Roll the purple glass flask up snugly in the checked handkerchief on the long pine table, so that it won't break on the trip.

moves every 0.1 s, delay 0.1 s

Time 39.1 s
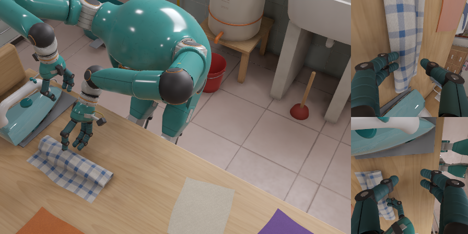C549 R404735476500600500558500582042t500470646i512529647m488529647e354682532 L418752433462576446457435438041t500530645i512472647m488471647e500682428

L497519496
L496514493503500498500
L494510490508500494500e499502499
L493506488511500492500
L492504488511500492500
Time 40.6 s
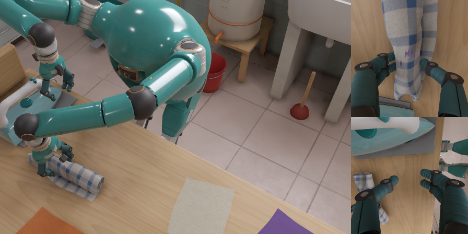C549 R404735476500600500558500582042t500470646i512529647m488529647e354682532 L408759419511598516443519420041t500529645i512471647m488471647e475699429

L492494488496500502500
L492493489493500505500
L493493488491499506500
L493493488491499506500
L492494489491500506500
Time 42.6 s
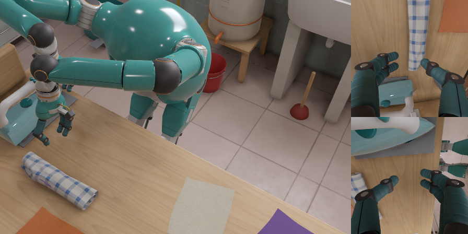C549 R404735476500600500558500582042t500470646i512529647m488529647e354682532 L412727424490599486444483419042t500530646i512471647m488471647e492677432

hold
hold
hold
hold
hold
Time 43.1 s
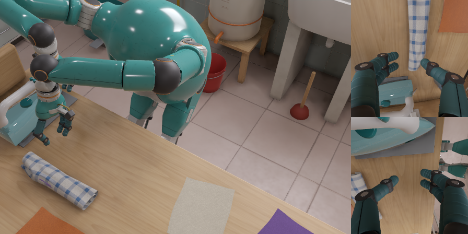C549 R404735476500600500558500582042t500470646i512529647m488529647e354682532 L412727424490599486444483419042t500530646i512471647m488471647e492677432

done
